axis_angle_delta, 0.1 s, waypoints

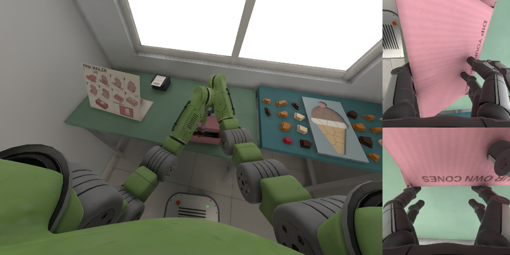R 656 -65 878, 8 -1 -100, 2 100 -1, 99, tips 19 -57 147, 18 57 146, -18 57 147, -18 -57 147. L 539 2 917, 15 0 -99, 99 0 15, 78, tips 18 48 149, 18 -46 150, -18 -47 149, -18 40 150. Base. Head 6 58. Camera 104 7 1561, 53 6 -85, 11 -99 0

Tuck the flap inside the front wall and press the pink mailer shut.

right position: -0.1 0.1 -0.1; rotation: 0.39 0.49 0.78 0.4; gripper: 10.0; thumb: 0.0 0.0 0.0; index: 0.0 0.2 -0.1; middle: 0.0 0.0 0.0; ring: 0.0 0.0 0.0
left position: 0.1 0.0 0.0; rotation: 0.05 -0.91 0.42 0.3; gripper: 3.5; thumb: 0.0 -2.1 -0.4; index: 0.0 2.8 -0.7; middle: 0.0 2.9 -0.7; ring: 0.0 -2.2 -0.7
base: 0.0 0.0 0.0
head: -0.4 0.0
